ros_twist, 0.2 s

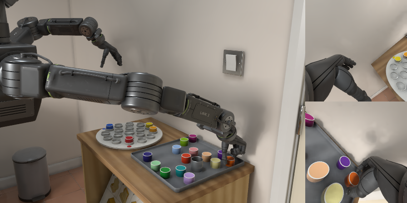R 664 -412 28, 0 0 -100, 100 9 0, 28, tips 13 12 104, 13 67 105, 5 37 62, -8 33 55, -18 33 49. L 536 215 304, 0 0 -100, -100 0 0, 81, tips 13 10 103, 18 -89 104, 3 -90 105, -11 -90 102, -24 -88 86. Base. Camera -52 -960 481, 55 79 -27, 82 -58 -1

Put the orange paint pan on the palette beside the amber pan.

right_twist: {linear: {x: -0.001, y: -0.001, z: -0.003}, angular: {x: 0.00, y: 0.00, z: 0.00}}
right_gripper: {position: 0.021}
right_thumb: {thumb_x: 0.000, thumb_y: 0.019, thumb_z: 0.000}
right_index: {index_x: 0.000, index_y: -0.018, index_z: 0.001}
right_middle: {middle_x: 0.000, middle_y: 0.000, middle_z: 0.000}
right_ring: {ring_x: 0.000, ring_y: 0.000, ring_z: 0.000}
right_little: {little_x: 0.004, little_y: -0.005, little_z: 0.005}
left_twist: {linear: {x: 0.000, y: 0.000, z: 0.000}, angular: {x: 0.00, y: 0.00, z: 0.00}}
left_gripper: {position: 0.081}
left_thumb: {thumb_x: 0.000, thumb_y: 0.000, thumb_z: 0.000}
left_index: {index_x: 0.000, index_y: 0.000, index_z: 0.000}
left_middle: {middle_x: 0.000, middle_y: 0.000, middle_z: 0.000}
left_ring: {ring_x: 0.000, ring_y: 0.000, ring_z: 0.000}
left_little: {little_x: 0.000, little_y: 0.000, little_z: 0.000}
cmd_vel: {linear: {x: 0.000, y: 0.000}, angular: {z: 0.00}}
